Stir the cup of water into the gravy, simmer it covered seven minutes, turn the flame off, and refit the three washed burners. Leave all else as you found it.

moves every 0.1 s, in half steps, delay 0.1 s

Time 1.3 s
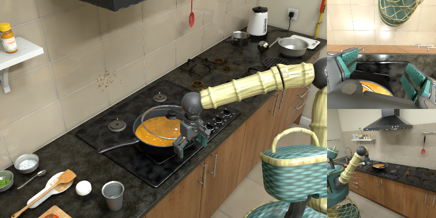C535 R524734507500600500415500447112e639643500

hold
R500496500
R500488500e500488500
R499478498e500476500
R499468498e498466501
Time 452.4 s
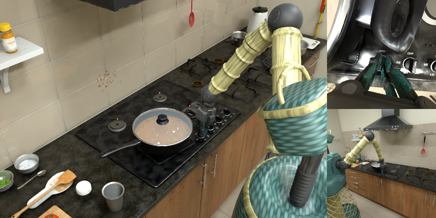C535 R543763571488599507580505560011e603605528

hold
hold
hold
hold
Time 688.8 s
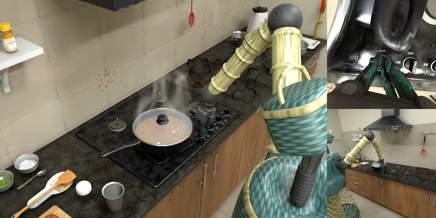C535 R544763571488599507580505560011e603605528

hold
hold
hold
hold
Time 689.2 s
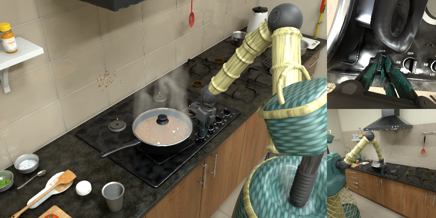C535 R544763571488599507580505560011e603605528

hold
hold
hold
hold
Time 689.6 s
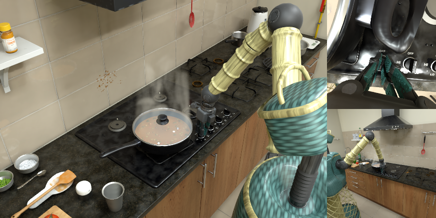C535 R544763571488599507580505560011e603605528

hold
hold
hold
hold
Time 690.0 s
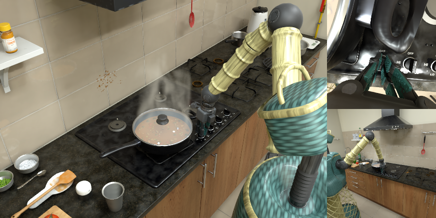C535 R544763571488599507580505560011e603605528

hold
hold
hold
hold
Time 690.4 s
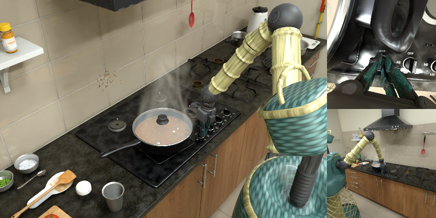C535 R544763571488599507580505560011e603605528

hold
hold
hold
hold
